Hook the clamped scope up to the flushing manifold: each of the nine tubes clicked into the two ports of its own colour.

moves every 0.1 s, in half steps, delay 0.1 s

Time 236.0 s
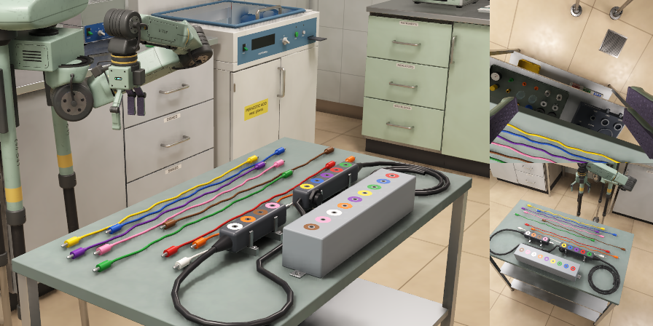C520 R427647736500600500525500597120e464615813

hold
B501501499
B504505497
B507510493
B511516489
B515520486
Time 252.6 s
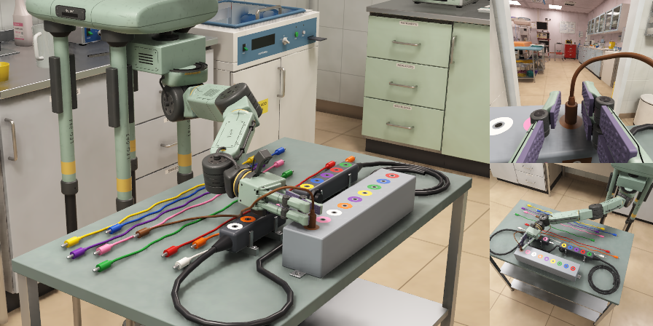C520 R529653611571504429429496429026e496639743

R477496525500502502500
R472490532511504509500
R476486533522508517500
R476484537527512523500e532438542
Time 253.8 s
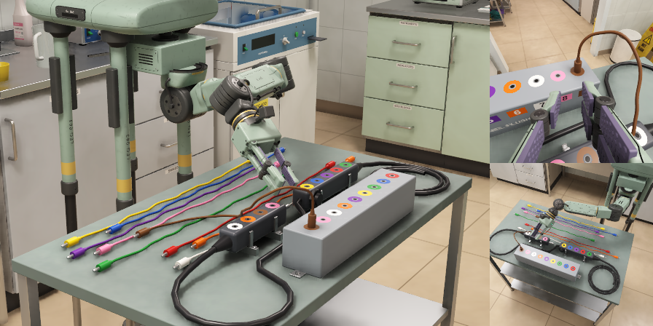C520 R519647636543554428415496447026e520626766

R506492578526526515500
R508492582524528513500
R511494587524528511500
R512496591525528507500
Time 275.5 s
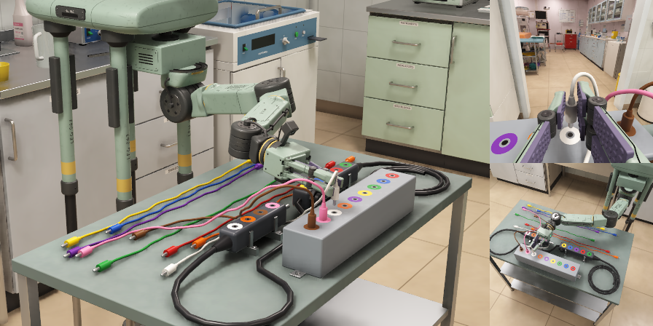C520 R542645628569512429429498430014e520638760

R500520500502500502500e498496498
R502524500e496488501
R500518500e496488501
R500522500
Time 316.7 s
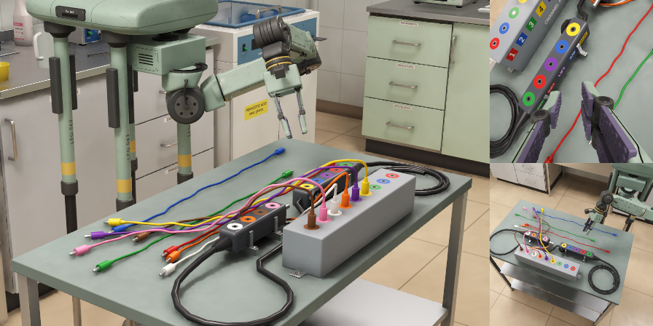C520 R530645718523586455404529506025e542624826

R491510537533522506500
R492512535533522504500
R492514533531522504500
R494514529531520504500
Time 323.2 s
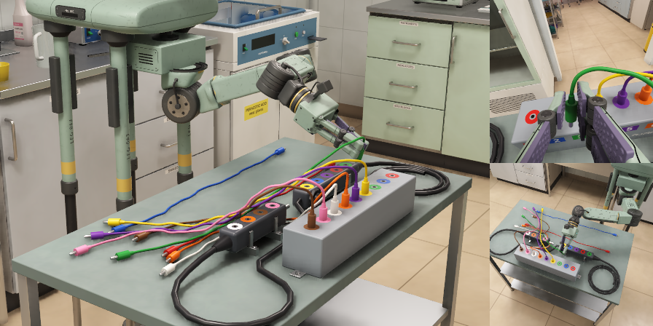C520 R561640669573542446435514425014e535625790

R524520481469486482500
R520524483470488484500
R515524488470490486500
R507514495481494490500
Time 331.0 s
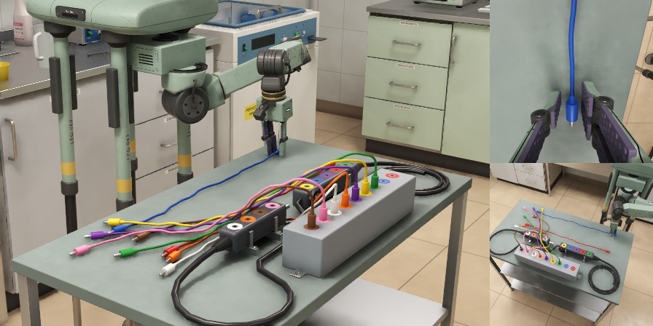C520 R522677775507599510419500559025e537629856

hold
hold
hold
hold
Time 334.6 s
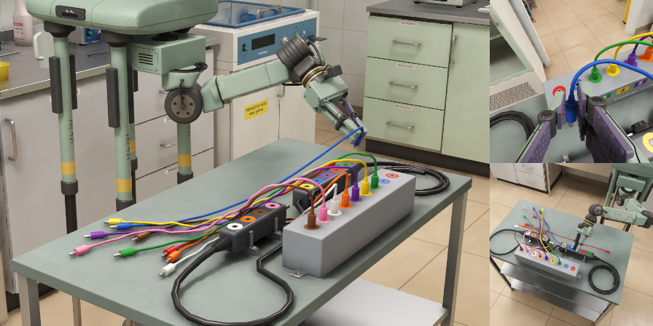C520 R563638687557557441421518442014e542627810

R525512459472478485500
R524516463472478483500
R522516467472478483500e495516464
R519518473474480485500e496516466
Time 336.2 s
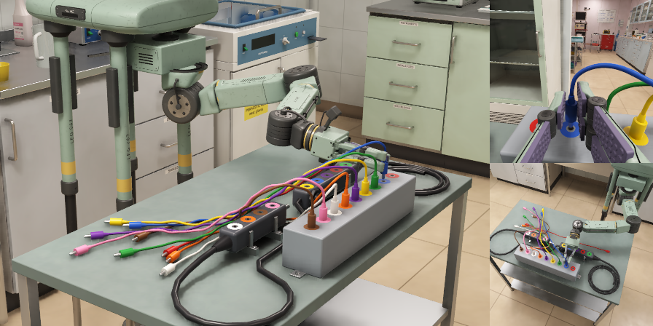C520 R574649673586513450450498414014e540636791

R500528500500500502500
R500534500503500506500
R502542500505500507500
R502546500507500507500
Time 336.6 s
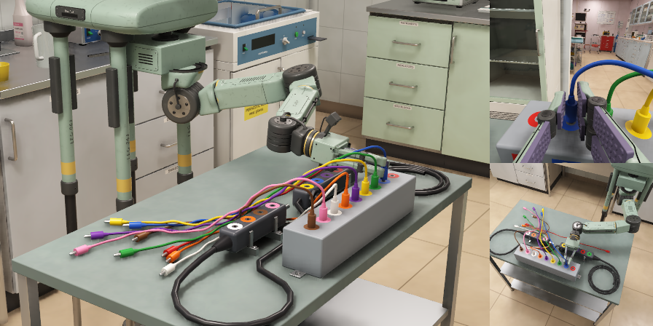C520 R574652672586512450450497414014e540637791

R504554498507500509500
R504550498
R504548499507500511500
hold
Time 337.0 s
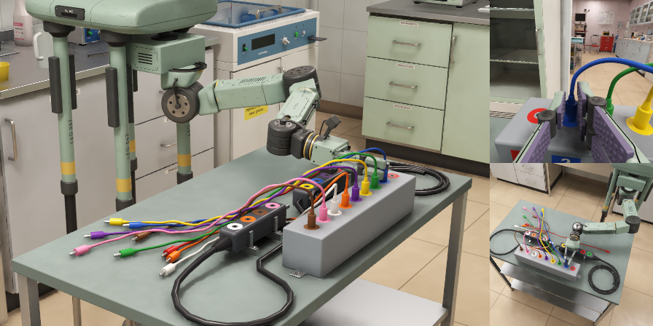C520 R574653672586511449449497414014e540638791

hold
R502520500505500505500
R500498500502500502500
R500492502500500502500
R500492502500500500512
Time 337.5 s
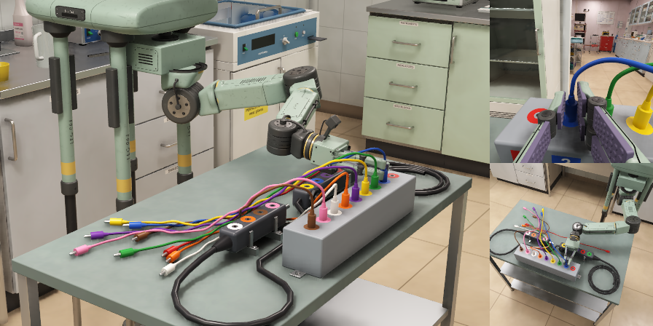C520 R574653672585512449449498414014e540638791

hold
hold
hold
hold
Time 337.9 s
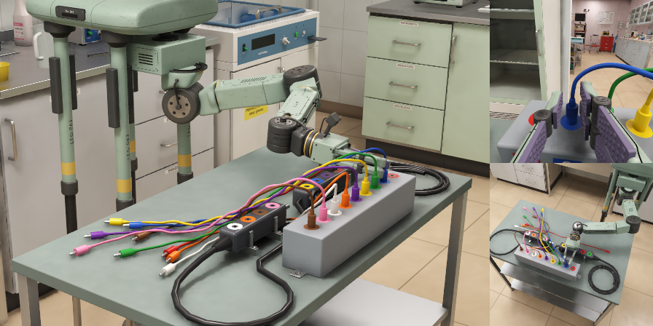C520 R574652673586511449449497414026e540637792

hold
hold
R485500508
R468496518502502500500e502486514
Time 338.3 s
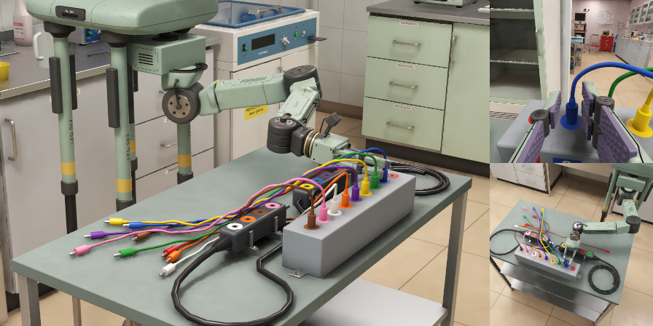C520 R574652673586512449449498414026e540637792

R457486528510510503500e502466534
R454480532523518505500
R457478540529524504500
R459480543531526504500
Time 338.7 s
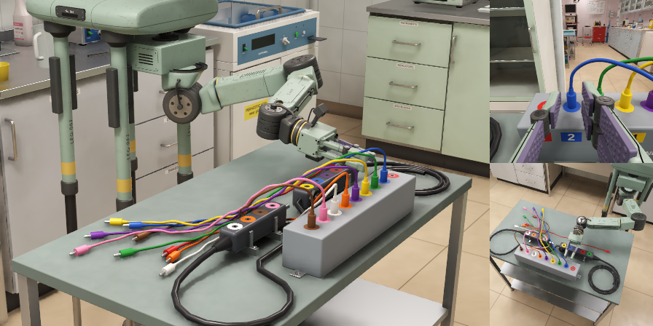C520 R564649679580519444442505419026e541631798

R464482547531524506500e505476572
R470484548531524506500e509496567
R476488553531524506500e511508569
R479488559531524506500e507506568
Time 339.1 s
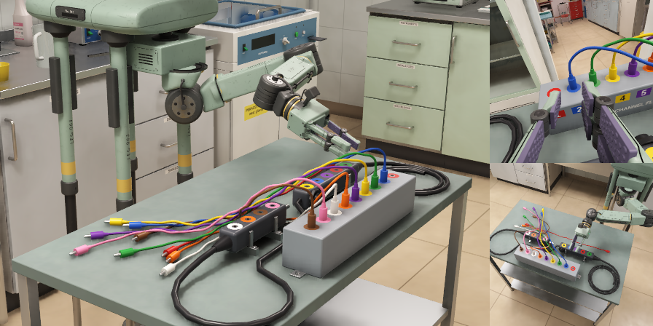C520 R557645689568535436428520434026e542625813

R482490563531524506500e508518563
R486490566531524504500e504516562
R492494567531524504500
R495496569531524506500
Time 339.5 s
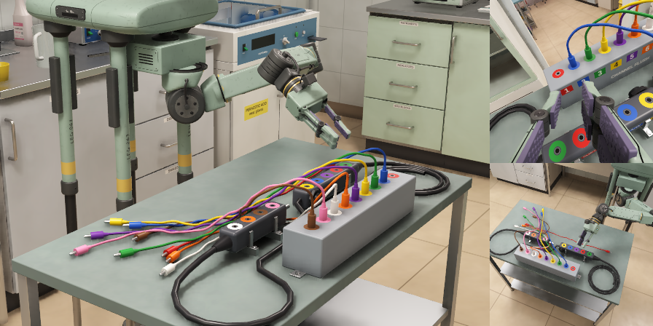C520 R553643703556552435417530453026e543628827

R497498569531522506500
R501502568533522506500
R503502570533522506500
R503504568531522506500
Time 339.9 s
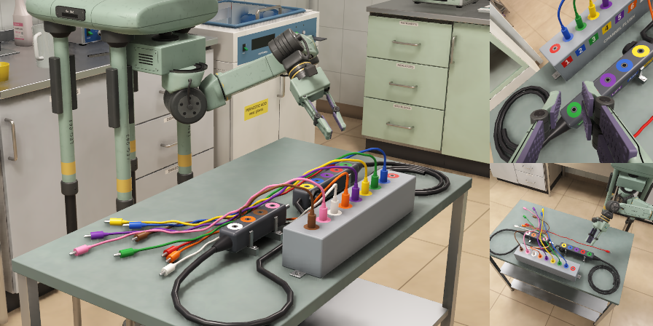C520 R553643718543568441410535475026e541626839

R504506566531522508500
R506508562533522508500
R507508558533522508500
R507510554533522506500
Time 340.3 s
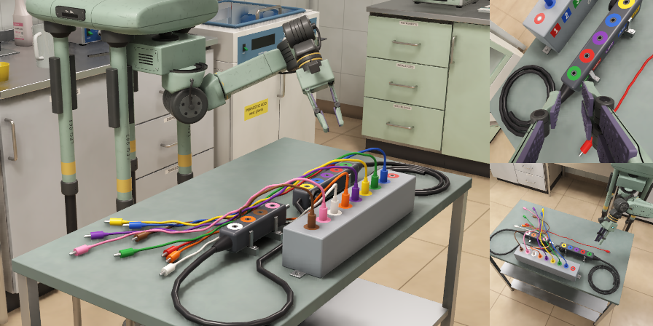C520 R554645731531582452406534499026e539626845

R506510550533522506500
R506512546533522506500
R505512540531522508500
R505514536531522508500
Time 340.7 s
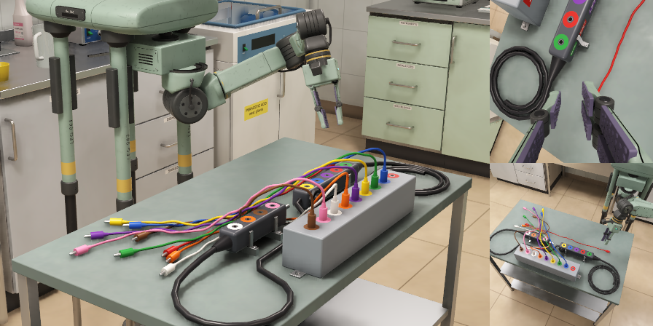C520 R555647742520593469406528521026e539624845

R504514532533520506500
R503514526533520506500
R503514522531522506500
R502516518531522508500e499482464
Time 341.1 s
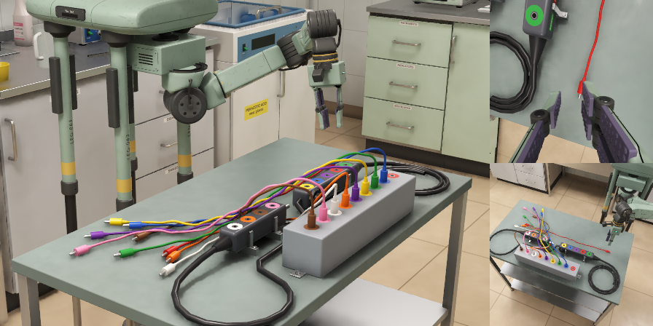C520 R556650748512599489410516541026e539621840

R502516514531522506500e499480458
R501514508531520506500
R501510504519512504500
R500502502506504501500
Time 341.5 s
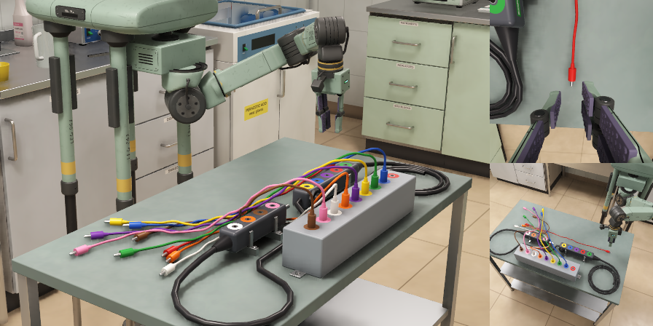C520 R556653751507599509417500556026e539618832

R500498502
hold
hold
hold
R490544487500504500500
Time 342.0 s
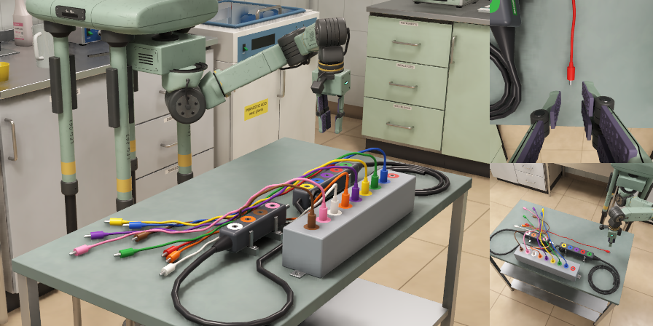C520 R556653751507599510418500557026e539618830

R485586476502506498500
R489598479
R495582493
R498562500
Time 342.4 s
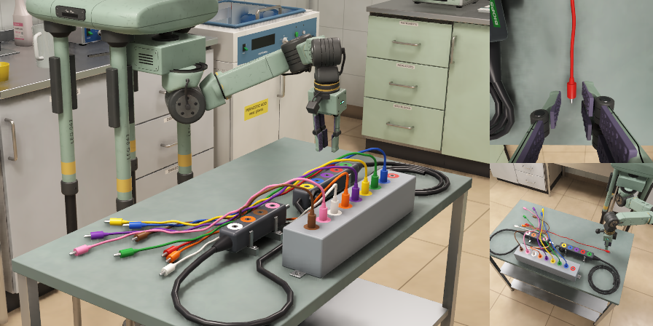C520 R554667747508599511419500559026e541624829

R500546502
R500526500
R500514500
R500506500
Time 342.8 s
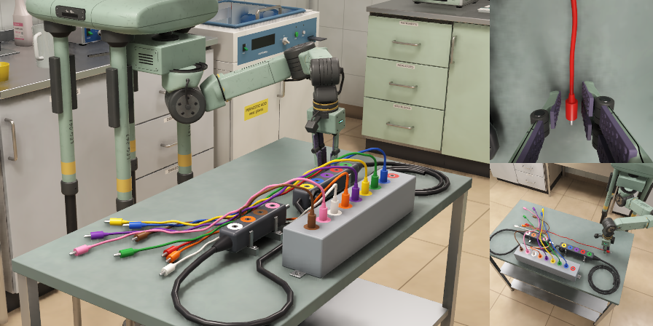C520 R554677748508599510419500559026e543629830

hold
R500506500500500500474
hold
R500506500500500500500
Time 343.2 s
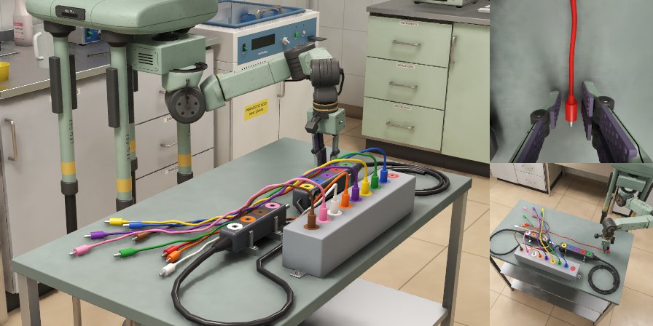C520 R554677748508599510419500559025e543629831

hold
hold
hold
hold
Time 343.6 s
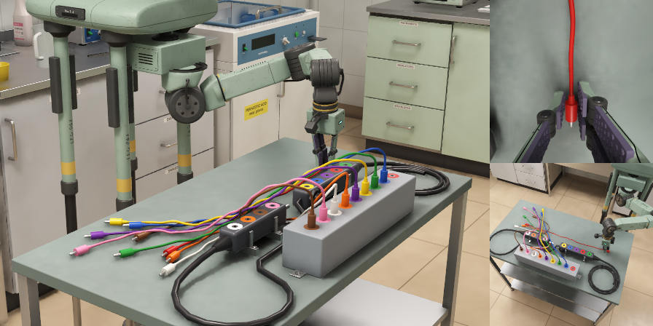C520 R553677748507599510419500559015e543629831

hold
hold
hold
R504482498
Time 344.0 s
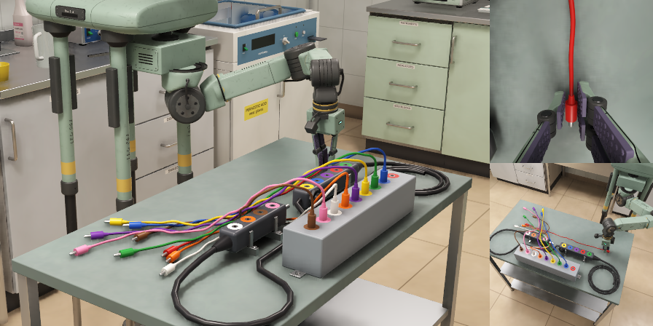C520 R553677748507599510419500559014e543629831

R503458496498498498500
R500430488490488499500
R499416478480478499500
R501418464475474497500
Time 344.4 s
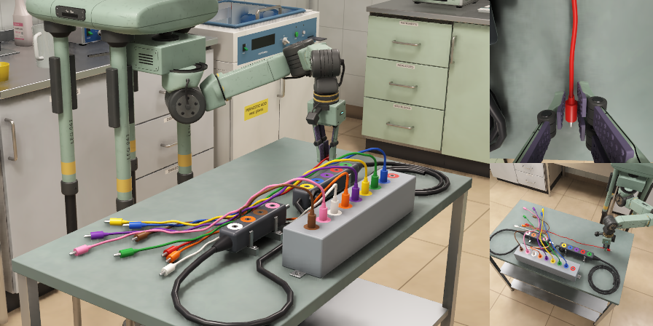C520 R554669746508599507417502556014e542625830

R502428451477472497500
R503438441478470499500
R505448441476470499500
R506456439475470497500
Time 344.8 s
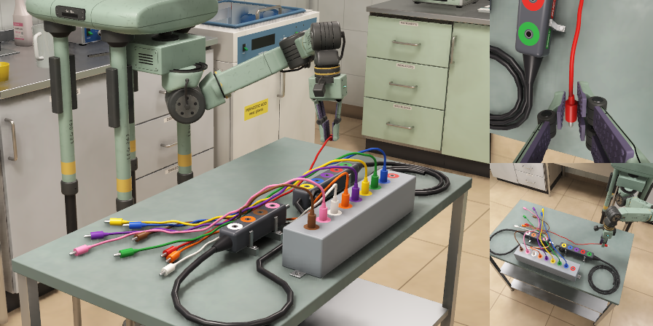C520 R554653737509599492408511536014e540619827

R509464440477470497500
R511470442477470497500e504510471
R513474444475470497500e511522472
R515478444475470495500e505512477
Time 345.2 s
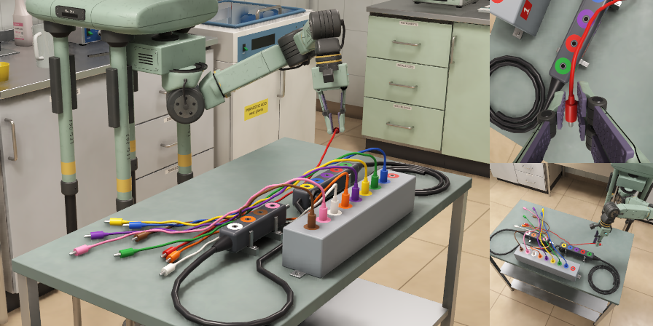C520 R556645724514597478402517512014e539618821

R517478445477472493500e503508477
R518482449477472493500e507518475
R520486449477472493500
R520490451475472491500
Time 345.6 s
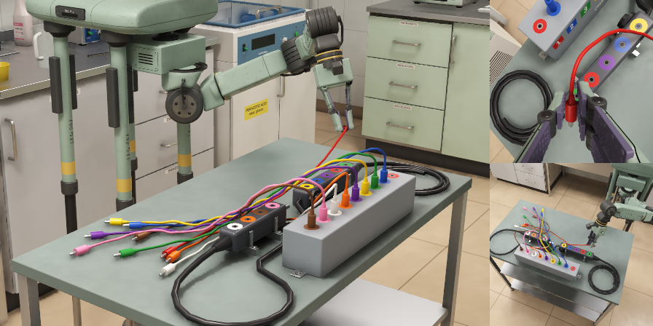C520 R559640712523591466403520488014e540621816

R520490453474472489500e504512483
R523492457474472489500e508524483
R525496457476474489500e506522481
R523496459476474487500
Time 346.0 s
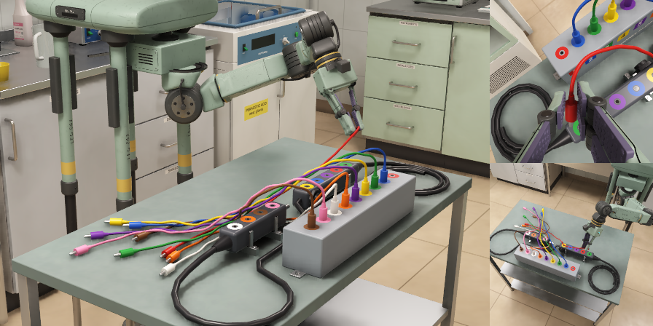C520 R564638702537582457409522464014e541624812

R524498463474476487500
R524500465474476485500
R526504466474476485500
R522504467474478483500
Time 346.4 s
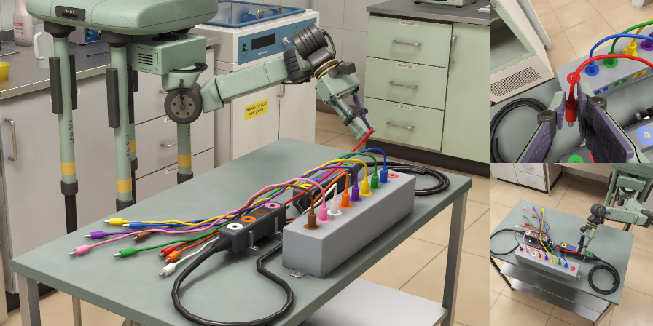C520 R569638694553569451420522444014e541626809

R523506471472480483500
R523508473471480481500
R521510475471480481500
R517512478472482483500
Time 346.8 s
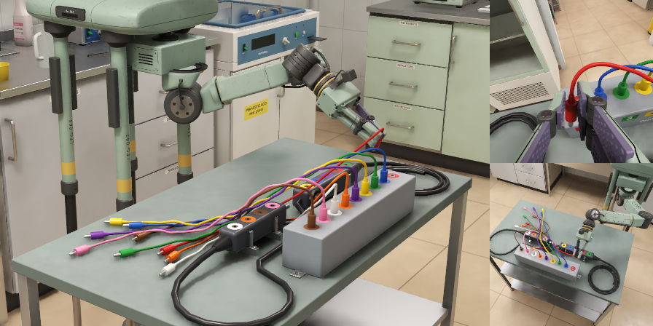C520 R574639687568552448432518429014e542628806

R518514482472484483500e502514488
R518516486471484481500e502516486
R516516486471484481500
R513520488472484483500
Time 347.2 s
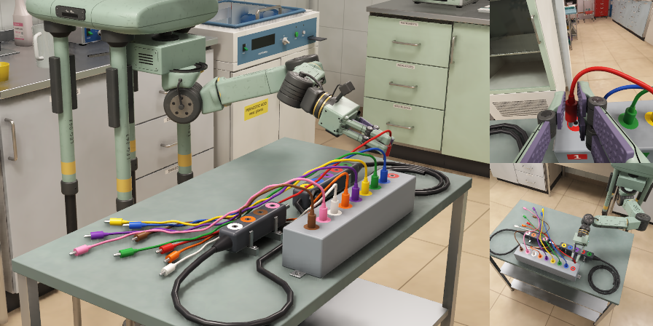C520 R578642683580531449444509418014e542632803

R511520493472486483500e501524480
R505512495480492488500e499508490
hold
hold
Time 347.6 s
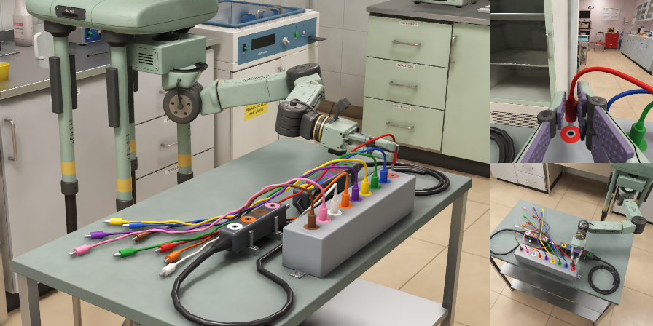C520 R580646681587512452452499412014e542637799

hold
R500512502500500502500
R500522502501500504500
R502524502e502504504
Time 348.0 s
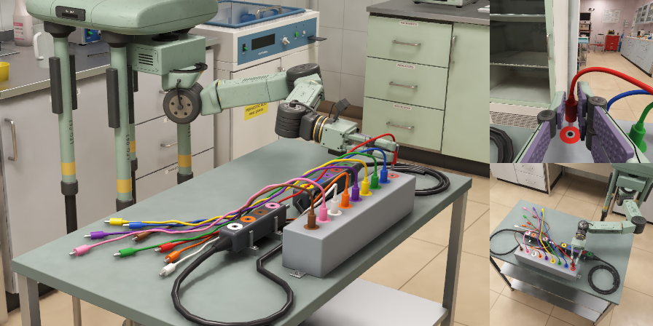C520 R580646681587513452452498412014e543637799

R502518502e498490502
R500522500e496482501
R500526500500500502500e498492498
R502534500503500506500
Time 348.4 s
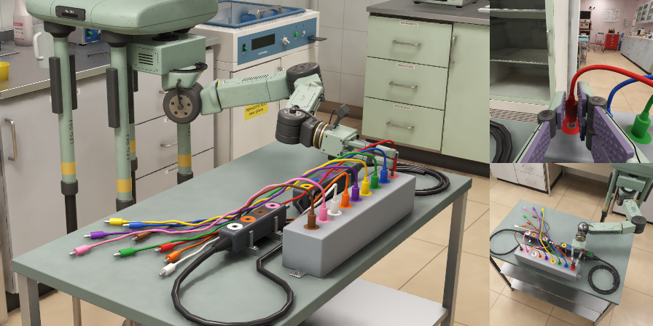C520 R580650681587513452452498412014e542636799

R502538500505500507500
R504544499
R504552499507500509500
R504546499
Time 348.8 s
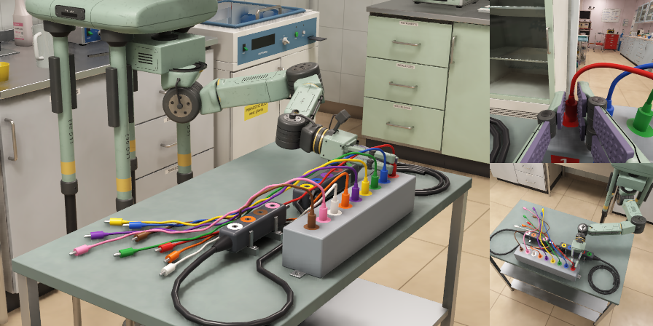C520 R580653681587513452452497412014e543637799

hold
hold
R502520500505500505500
R500498502502500502500
R500492502
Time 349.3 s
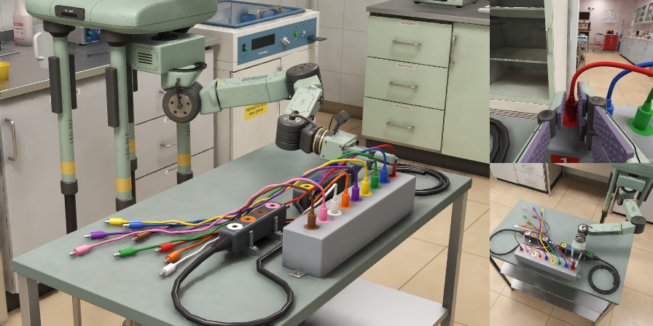C520 R580653681587512452451498413014e543638799

R500492502500500500511
hold
hold
hold
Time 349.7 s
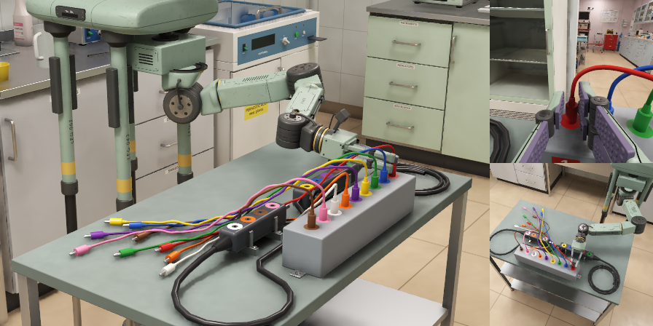C520 R580652681587513451451498413018e543637800

hold
hold
R485500508e498490502
R468496518500500502500
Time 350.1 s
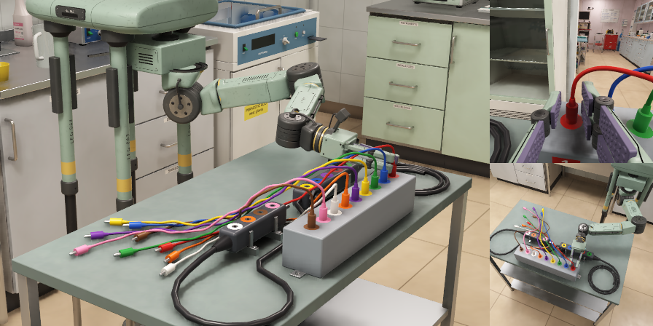C520 R580652682587513452451498413026e543637800

R450482537506506513500
R440474554509512527500
R443470572512514533500
R452474583514512534500e497462591
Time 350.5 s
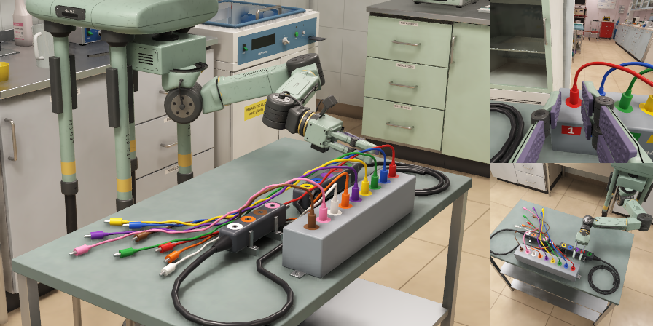C520 R569648691581525448447495415026e543632808

R459478594516508534500
R466482599516506534500
R469488603517504536500
R473490602517500536500
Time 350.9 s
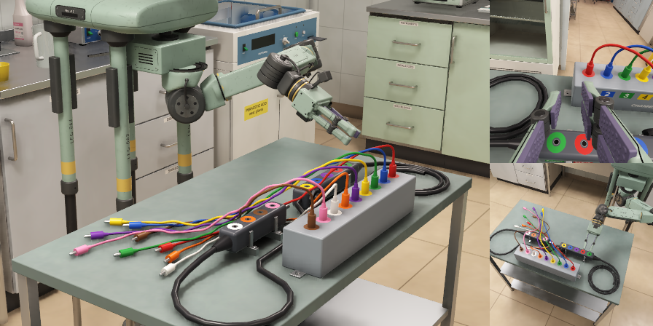C520 R561644711569550448444491418026e542626827

R472492600518496534500
R470494599518494534500
R466496597519492536500
R463498591518490534500
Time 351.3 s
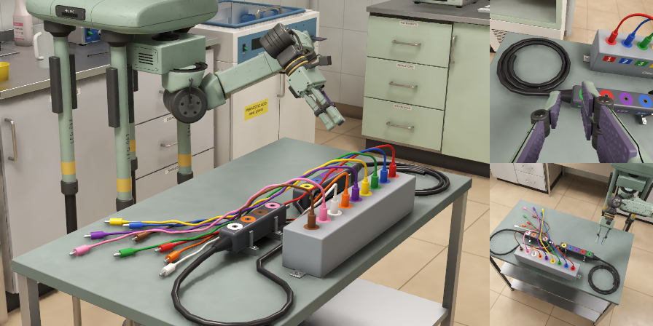C520 R554642733555571457448488415026e540625842

R458500586516488534500
R456500584516486534500
R450502583517486536500
R445502577516486534500
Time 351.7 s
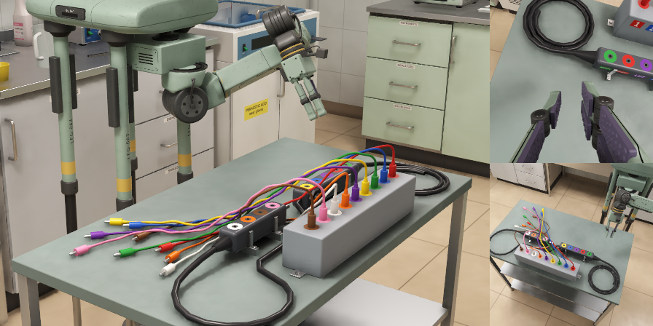C520 R546642751539587470459487410026e537623851

R439504574518484534500
R436506571516484532500
R430510567516482532500
R427512564516482532500
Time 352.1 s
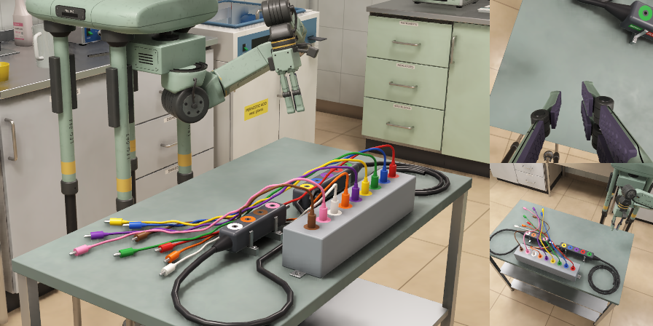C520 R532644767520597484472490405026e534622857

R425516560516482534500e489502522
R428518553516480532500e491506521
R442524540514480532500
R455526528514482530500
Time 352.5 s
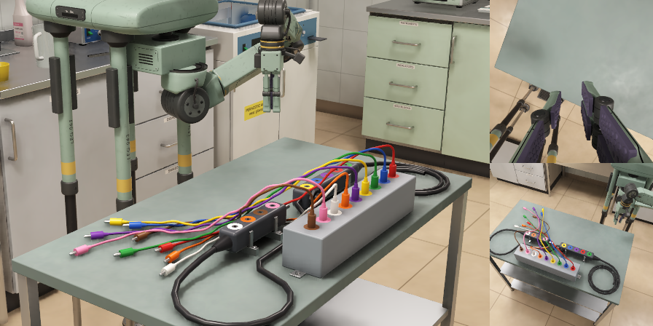C520 R517647779500600496487496401026e531622862

R476518515509488521500
hold
hold
hold
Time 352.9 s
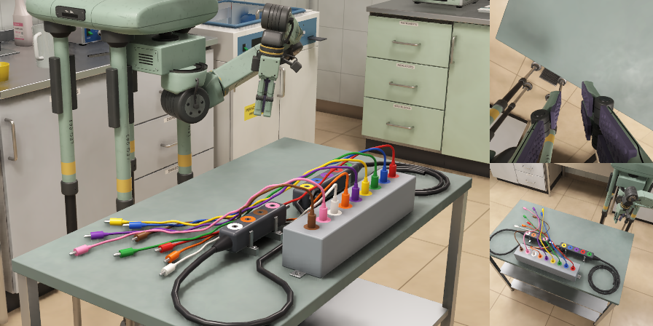C520 R513650781488599501494500400026e530623864

hold
B500498500
B500496500
B500492500
R500500500 B500489500
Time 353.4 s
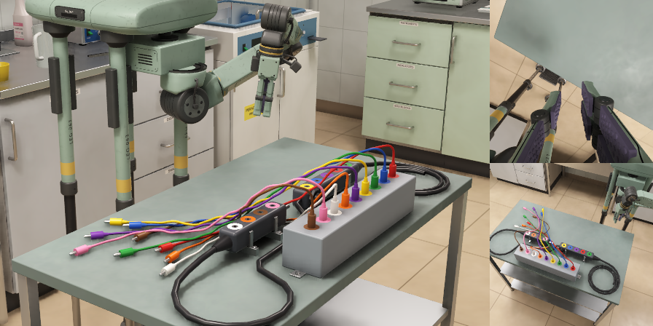C520 R512650781488599501494500400026e530623864

B501486500
B501484500
B501481500
B501478500
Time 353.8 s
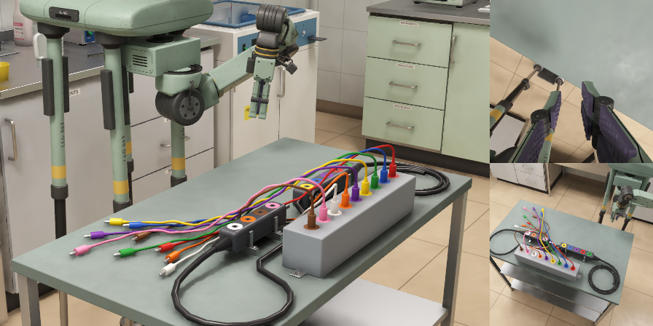C520 R509650775487599501494500400026e527623859

B501475500
B501473500
B501470500
B502468500
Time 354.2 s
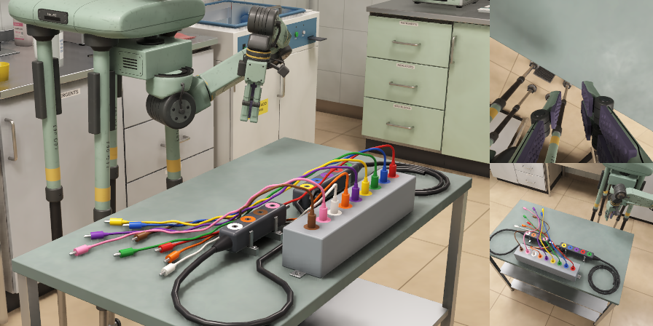C520 R503650766488599501494500400026e521623851

B502465500
B502464499
B501462499
B501460500
